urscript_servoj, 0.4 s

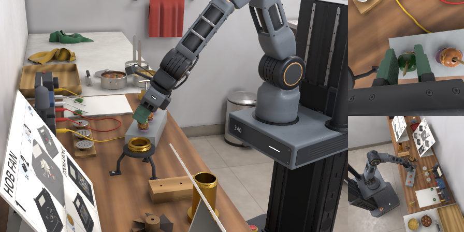R joints 6 19 119 129 -21 78, 527 -103 96, 42 -32 -85, -63 -78 -2, 29. Torso joints 485. Base. Camera 1089 912 576, -52 -77 -38, -84 55 3
servoj([0.1079, 0.3391, 2.0733, 2.2505, -0.3632, 1.3638])
rq_move(176)
set_torso([0.485])
set_base([0.000, 0.000, 0.0000])

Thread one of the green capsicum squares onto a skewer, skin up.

rq_move(143)
